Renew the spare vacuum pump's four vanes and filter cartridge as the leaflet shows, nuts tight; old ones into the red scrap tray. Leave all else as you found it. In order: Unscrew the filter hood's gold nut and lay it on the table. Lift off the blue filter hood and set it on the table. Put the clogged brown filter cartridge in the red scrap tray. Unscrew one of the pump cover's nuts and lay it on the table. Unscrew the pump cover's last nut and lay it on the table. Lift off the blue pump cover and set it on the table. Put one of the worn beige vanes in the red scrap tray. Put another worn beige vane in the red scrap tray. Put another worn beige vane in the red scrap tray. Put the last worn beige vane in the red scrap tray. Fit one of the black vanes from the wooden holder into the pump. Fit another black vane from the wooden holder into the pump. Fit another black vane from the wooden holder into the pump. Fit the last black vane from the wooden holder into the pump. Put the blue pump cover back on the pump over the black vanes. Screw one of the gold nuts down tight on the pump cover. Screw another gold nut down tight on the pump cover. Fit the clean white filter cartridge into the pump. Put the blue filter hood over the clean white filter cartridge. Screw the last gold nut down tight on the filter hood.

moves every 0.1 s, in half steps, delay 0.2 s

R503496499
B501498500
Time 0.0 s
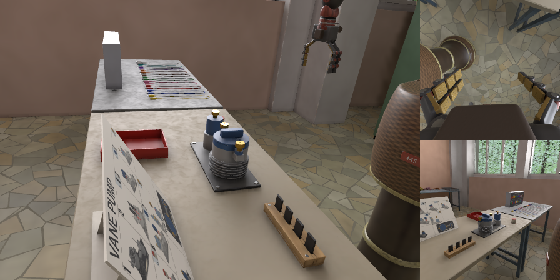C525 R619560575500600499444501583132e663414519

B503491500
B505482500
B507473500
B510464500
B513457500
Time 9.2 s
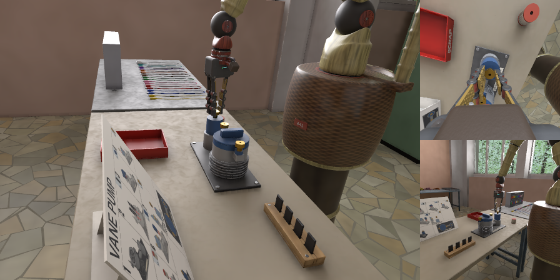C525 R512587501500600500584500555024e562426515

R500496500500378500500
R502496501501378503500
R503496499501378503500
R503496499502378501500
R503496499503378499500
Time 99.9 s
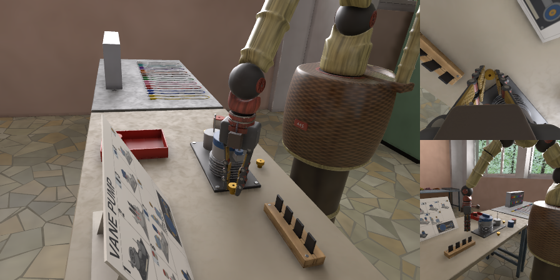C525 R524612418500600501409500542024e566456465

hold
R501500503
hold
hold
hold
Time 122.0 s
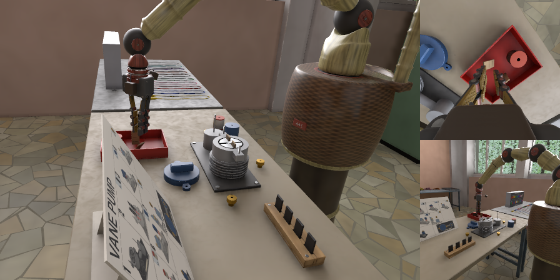C525 R450601483500600499409500541018e531466507

R620468472501468498500
R620468472501470498500
R622468472501470498500
R622466472501468498500
R622466472501468498500
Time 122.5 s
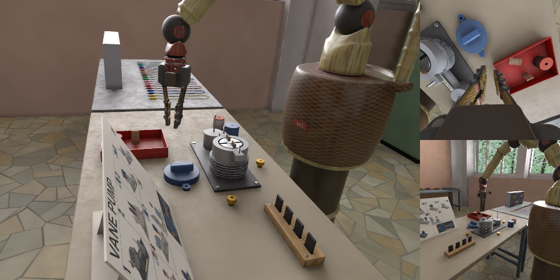C525 R480590477499600499401499514018e548444503

R622468472501470498500
R622472472501470498500
R603496478499470497500
R570538484499472497500
R537562493501480496500
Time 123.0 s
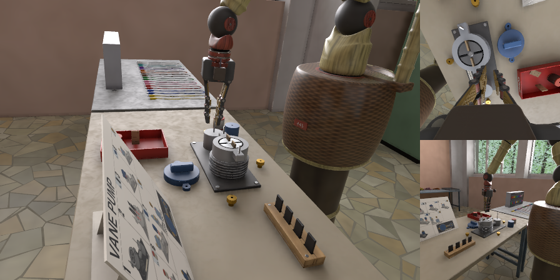C525 R512582469499600500401499486018e568428500

R511556498
R502532501498498499482
R503510503
hold
hold
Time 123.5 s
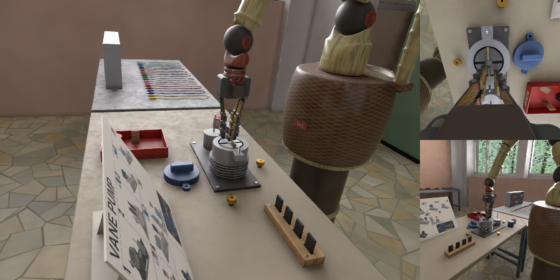C525 R522594467500600500404500472018e567433495

hold
hold
hold
hold
hold
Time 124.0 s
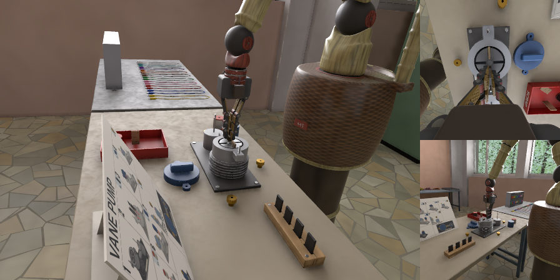C525 R522594467500600500404500472005e567433496

hold
hold
hold
R499476502
R501452503
R501430503
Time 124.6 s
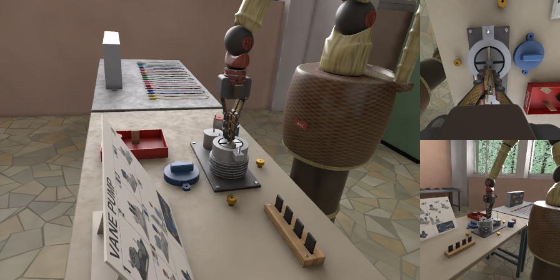C525 R522594467500600500404500472004e567433496

R498420506
R477416515
R454424529
R422462545501500498500
R398502557
